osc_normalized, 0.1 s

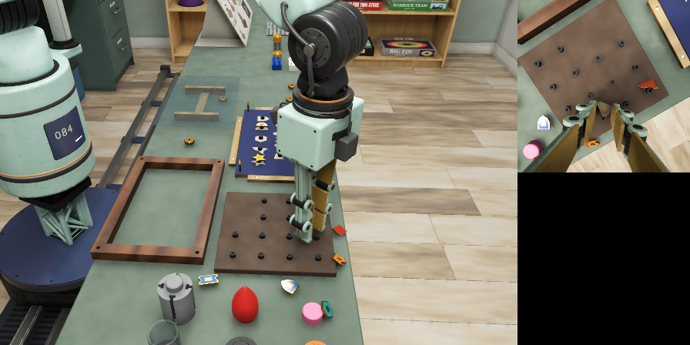R 924 -176 43, 0 -1 -100, 30 95 -1, 29. Base. Camera 1082 -745 589, -33 73 -60, 91 42 0

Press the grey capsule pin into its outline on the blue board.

[0.000, 0.000, 0.048, 0.000, 0.000, 0.000, 0.73, 0.000, 0.000, 0.000]
